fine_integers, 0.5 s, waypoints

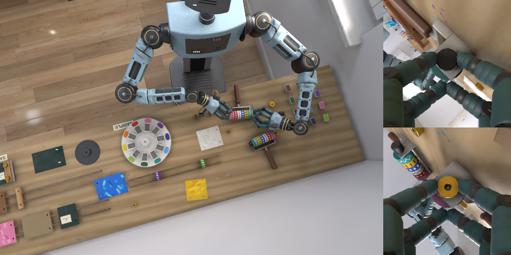R 417 78 44, 46 79 -41, -71 4 -71, 18, tips 19 -16 130, 19 18 131, -19 6 127, -19 -6 127. L 448 210 44, -46 -78 -42, 71 -3 -71, 17, tips 19 16 130, 19 -17 131, -19 -5 126, -19 5 126. Base. Camera 603 -139 1164, -12 2 -99, 13 99 0
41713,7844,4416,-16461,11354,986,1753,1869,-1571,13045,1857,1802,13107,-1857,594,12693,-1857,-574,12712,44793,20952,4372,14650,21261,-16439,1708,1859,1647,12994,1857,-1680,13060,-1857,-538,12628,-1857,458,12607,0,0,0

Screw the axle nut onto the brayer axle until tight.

42210,7742,4691,-16499,13580,3724,339,1861,-1154,12949,1857,905,12807,-1857,667,12718,-1857,-656,12720,44335,21009,4711,15902,19392,-13371,258,1861,658,12704,1857,112,12369,-1857,-156,12543,-1857,74,12524,5,-7,0
